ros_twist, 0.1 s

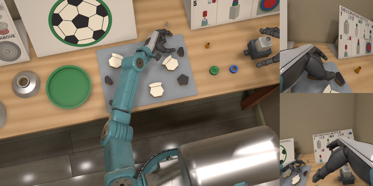R 437 -297 271, 36 72 -59, 92 -36 13, 96, tips 15 -12 123, 21 106 124, 4 106 125. L 611 -48 44, -6 -82 -57, -100 7 0, 33, tips 15 -14 125, 15 -80 126, 6 -44 74. Base. Camera 106 194 1352, 24 -5 -97, -22 -98 0

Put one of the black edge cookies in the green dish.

right_twist: {linear: {x: 0.000, y: 0.000, z: 0.000}, angular: {x: 0.00, y: 0.00, z: 0.00}}
right_gripper: {position: 0.096}
right_thumb: {thumb_x: 0.000, thumb_y: 0.000, thumb_z: 0.000}
right_index: {index_x: 0.000, index_y: 0.000, index_z: 0.000}
right_middle: {middle_x: 0.000, middle_y: 0.000, middle_z: 0.000}
left_twist: {linear: {x: -0.019, y: 0.165, z: 0.052}, angular: {x: 0.00, y: 0.00, z: -0.28}}
left_gripper: {position: 0.028}
left_thumb: {thumb_x: 0.000, thumb_y: -0.061, thumb_z: 0.000}
left_index: {index_x: 0.000, index_y: 0.050, index_z: 0.000}
left_middle: {middle_x: 0.000, middle_y: 0.000, middle_z: 0.000}
cmd_vel: {linear: {x: 0.000, y: 0.000}, angular: {z: 0.00}}
